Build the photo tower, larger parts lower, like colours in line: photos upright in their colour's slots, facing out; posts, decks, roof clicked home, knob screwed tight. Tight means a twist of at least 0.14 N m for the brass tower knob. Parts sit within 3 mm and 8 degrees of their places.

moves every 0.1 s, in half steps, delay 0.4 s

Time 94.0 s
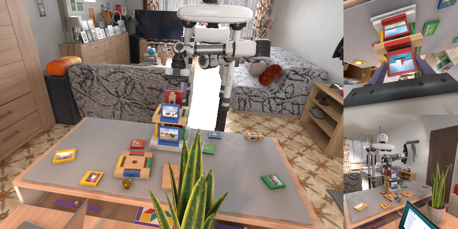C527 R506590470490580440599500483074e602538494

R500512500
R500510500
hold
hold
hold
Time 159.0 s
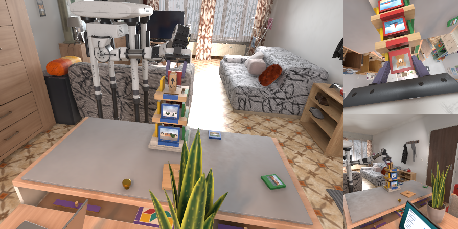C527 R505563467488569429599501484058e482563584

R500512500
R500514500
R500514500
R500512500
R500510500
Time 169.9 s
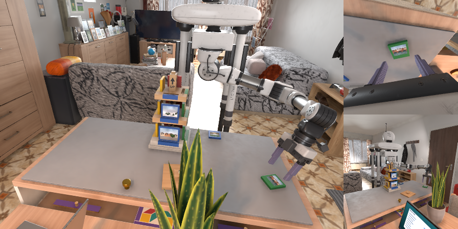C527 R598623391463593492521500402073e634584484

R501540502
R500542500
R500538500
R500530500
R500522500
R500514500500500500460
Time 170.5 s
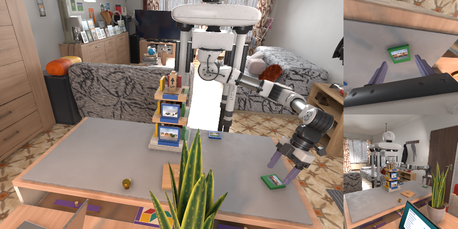C527 R599629391464593492522500402073e634586484

R500506500500500500460
R500502500500500500460
hold
R500500500500500500460
R500500500500500500490
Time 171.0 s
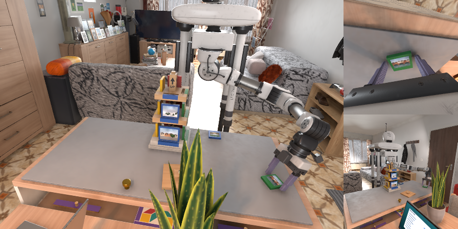C527 R599636391464593492522500402073e633589485

R500498500500500500490
R500482500500500500490
R501464502498504501500
R495456507490522498500
R486460516479542497500
R477466527470558497500
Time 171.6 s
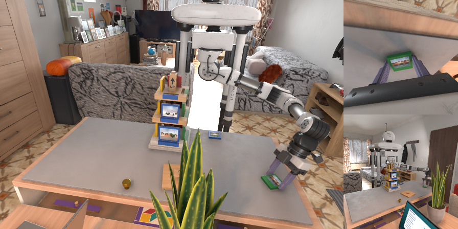C527 R599636391464593492522500402059e633589485

R469470537463564498500e508526547
R461472543458566496500
R458474547458566496500
R457472548460568495500
R455470549459568493500
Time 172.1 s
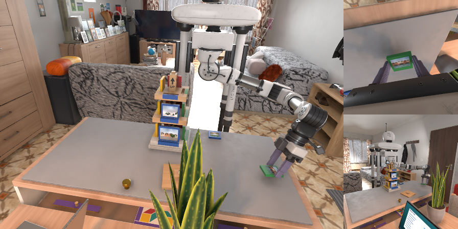C527 R595626395462592488489483402059e635587488

R450468549459566493500
R448464550461566492500
R447460550461566492500
R447458550462566494500e493524523
R443456552462566496500
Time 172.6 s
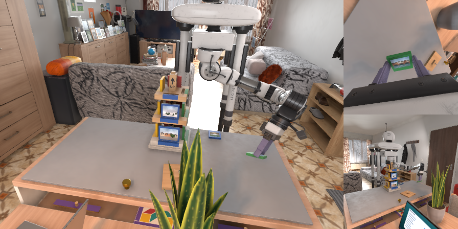C527 R584618408457587478437453438059e636594502

R440452551462568496500
R439448552463568498500
R436444551462566500500
R431440551464566504500
R429436550465566506500
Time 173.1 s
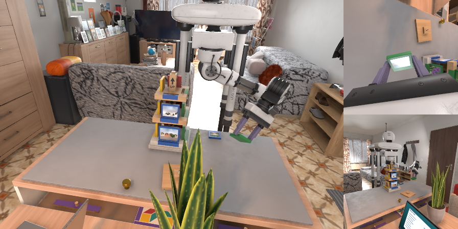C527 R570608421447582476416446503059e635599509

R426432549465564510500
R423430548466562517500
R422426549466560521500
R420422546467558523500
R416420543467554527500
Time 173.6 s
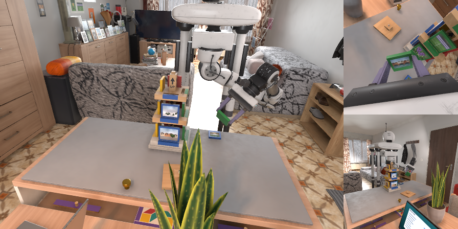C527 R553592435434574486438457566059e634601505

R414418542465550533500
R412420538464544535500
R416428532466538536500
R432456524475526530500
R452488515485514520500
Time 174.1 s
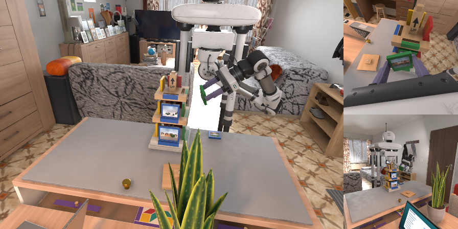C527 R532572448418556504489476596059e629603489

R474512506494506510500
R490522503
R500518500
hold
hold
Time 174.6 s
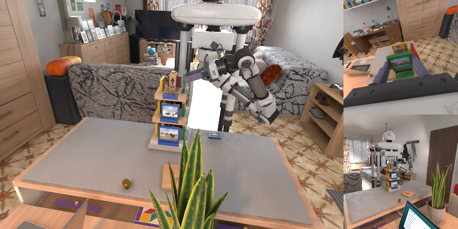C527 R515561455408537516517499599059e619609474

hold
R499502498
hold
R500504500
R500508500
R500510500
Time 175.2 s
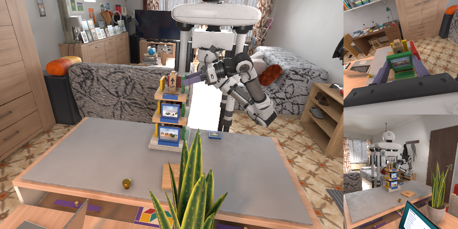C527 R514564455408537516517500599059e618612475

R500510500
R500512500
R500514500
R500514500
R500510500
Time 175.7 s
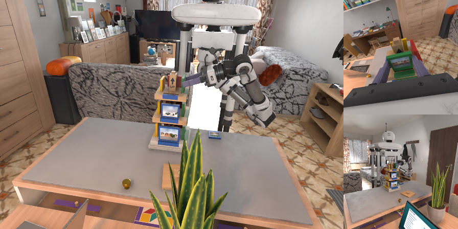C527 R514565455408537516517500599059e617614476

R500506500
hold
hold
R500500500
hold
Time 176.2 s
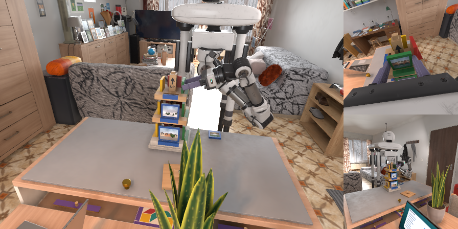C527 R514568455408537516517500599059e616617478

R500500500500500500512
hold
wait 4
R508494498
R523482498
R538484491496504491500
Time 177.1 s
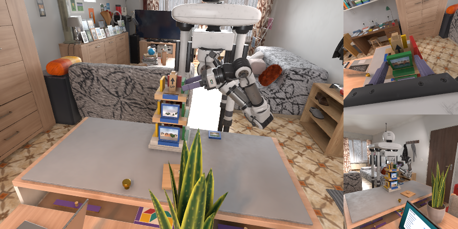C527 R514568455408537516517499599071e616617478

R548500479482510473500
R550526471468520458503
R551548468458526445500
R557564470453530440500e524422475
R563570474452534439500e542402504
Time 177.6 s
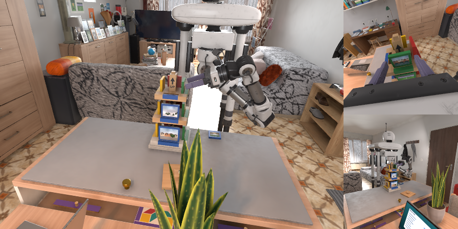C527 R519566454409539516518500598071e618614478

R568572480458540440500e559376534
R575574490464544440500e555358549
R579578502476548442500e544366554
R580580514492552446500e527376547
R577580529510558457500e510384535
